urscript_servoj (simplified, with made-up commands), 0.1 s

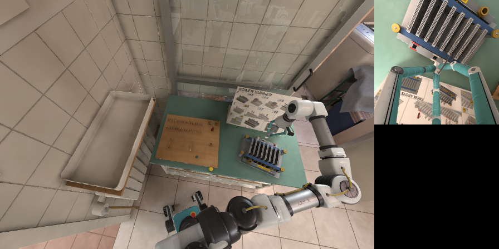R joints 84 104 -69 81 -88 97 115, 347 -688 143, 0 0 -100, 73 68 0, 6, tips 0 -8 197, 11 5 199, -8 4 199. Torso joints 240. Base. Camera 161 -37 987, 47 -18 -86, -36 -93 -1
servoj([1.4595, 1.8074, -1.2040, 1.4147, -1.5344, 1.6973, 2.0104])
rq_move(246)
set_thumb([0.000, -0.008, 0.197])
set_index([0.011, 0.005, 0.199])
set_middle([-0.008, 0.004, 0.199])
set_torso([0.240])
set_base([0.000, 0.000, 0.0000])

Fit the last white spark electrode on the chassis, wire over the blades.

servoj([1.4408, 1.8330, -1.3133, 1.4285, -1.5062, 1.5716, 1.9986])
rq_move(239)
set_thumb([0.000, 0.004, 0.192])
set_index([-0.014, -0.005, 0.188])
set_middle([0.016, -0.006, 0.187])
set_base([0.000, 0.000, -0.0003])
